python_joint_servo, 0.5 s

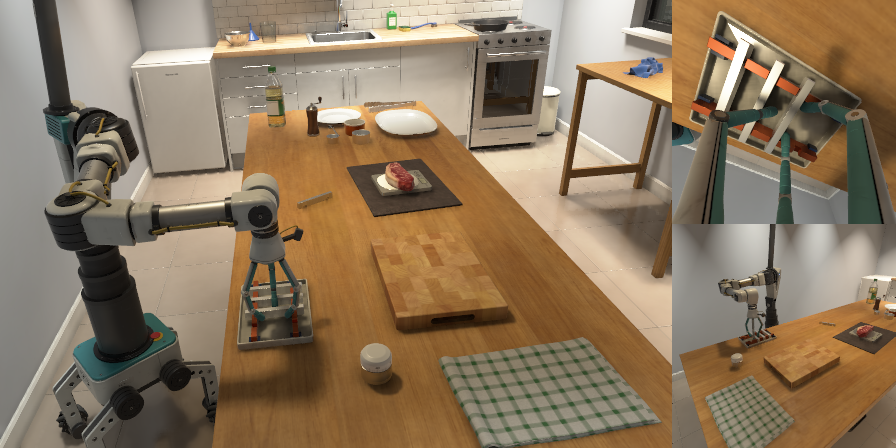R joints 103 128 -94 92 -95 91 -88, 149 -715 29, 0 -1 -100, -61 -79 1, 45, tips 0 -18 199, 28 19 199, -29 20 200. Torso joints 260. Base. Camera -413 -1569 783, 59 66 -47, 73 -68 -4
arm.servo_j([1.803, 2.243, -1.643, 1.610, -1.658, 1.582, -1.542])
arm.gripper.move(0.045)
arm.move_thumb(0.000, -0.018, 0.199)
arm.move_index(0.028, 0.019, 0.199)
arm.move_middle(-0.029, 0.020, 0.200)
torso.move(0.260)
base.move(0.000, 0.000, 0.000)

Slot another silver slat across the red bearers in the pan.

arm.servo_j([1.803, 2.242, -1.645, 1.607, -1.658, 1.581, -1.544])
arm.gripper.move(0.036)
arm.move_thumb(0.000, -0.017, 0.199)
arm.move_index(0.023, 0.012, 0.200)
arm.move_middle(-0.026, 0.018, 0.198)
